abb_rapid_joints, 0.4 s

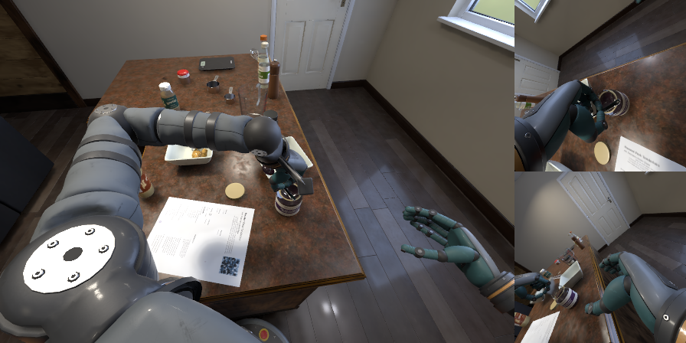R joints 17 39 -17 89 -68 51 -172, 471 -102 1047, -15 96 -26, 99 15 0, 83, tips 15 -2 124, 21 96 125, 4 96 125, -12 97 122, -28 97 106. L joints 77 64 -79 129 59 -77 46, 401 182 1045, -10 16 -98, -94 30 14, 0, tips 18 -37 106, 19 -53 108, 6 -44 68, -10 -41 61, -22 -40 55. Torso joints 833. Camera 116 47 1470, 51 39 -76, 61 -80 0
T_ROB_R: MoveAbsJ [17.3,39.2,-17.3,89.1,-67.9,50.7,-172.5], vmax, fine, tool0;
T_ROB_R: g_MoveTo 83.2;
T_ROB_R: Set_thumb [15.1,-2.2,124.3];
T_ROB_R: Set_index [20.7,96.1,125.0];
T_ROB_R: Set_middle [4.1,96.1,125.1];
T_ROB_R: Set_ring [-12.4,96.9,122.0];
T_ROB_R: Set_little [-28.1,97.4,106.0];
T_ROB_L: MoveAbsJ [76.6,63.7,-79.4,128.8,59.0,-77.2,46.5], vmax, fine, tool0;
T_ROB_L: g_MoveTo 0.0;
T_ROB_L: Set_thumb [17.9,-36.8,106.4];
T_ROB_L: Set_index [19.5,-52.9,108.0];
T_ROB_L: Set_middle [5.9,-43.8,68.4];
T_ROB_L: Set_ring [-9.8,-40.9,60.7];
T_ROB_L: Set_little [-21.7,-40.1,55.2];
Set_torso [832.6];

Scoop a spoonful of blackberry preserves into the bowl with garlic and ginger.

T_ROB_R: g_MoveTo 83.0;
T_ROB_R: Set_thumb [15.3,-2.2,124.3];
T_ROB_R: Set_index [20.7,96.2,124.9];
T_ROB_R: Set_middle [4.0,95.6,125.4];
T_ROB_R: Set_ring [-12.4,97.5,122.0];
T_ROB_R: Set_little [-28.2,97.5,106.3];
T_ROB_L: MoveAbsJ [76.4,64.5,-78.1,124.6,56.7,-83.8,57.6], vmax, fine, tool0;
T_ROB_L: g_MoveTo 0.2;
T_ROB_L: Set_thumb [18.1,-40.8,104.4];
T_ROB_L: Set_index [19.3,-49.7,106.7];
T_ROB_L: Set_middle [6.3,-43.8,68.1];
T_ROB_L: Set_ring [-9.8,-41.0,60.5];
T_ROB_L: Set_little [-21.1,-40.1,54.7];
